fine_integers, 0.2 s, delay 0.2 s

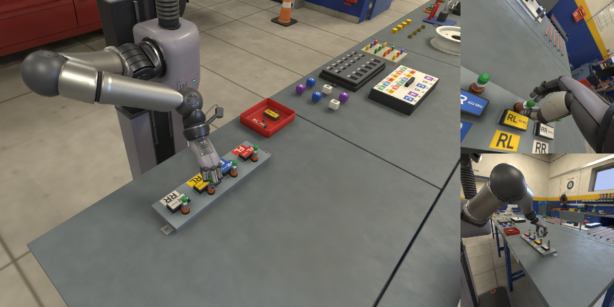R 427 -191 925, 0 0 -100, 95 -30 0, 21, tips 12 22 105, 20 56 106, 6 56 105, -8 34 56. Base. Camera 830 -577 1524, -49 55 -68, 72 69 4
42741,-19050,92504,-25312,-18540,-46,2117,1232,2217,10475,2017,5576,10558,551,5612,10493,-845,3380,5551,0,0,0

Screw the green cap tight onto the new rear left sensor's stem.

42810,-18974,92461,-25227,-18721,23,1549,1232,2717,10475,2017,5075,10558,551,5212,10593,-844,3386,5478,-3,6,-3
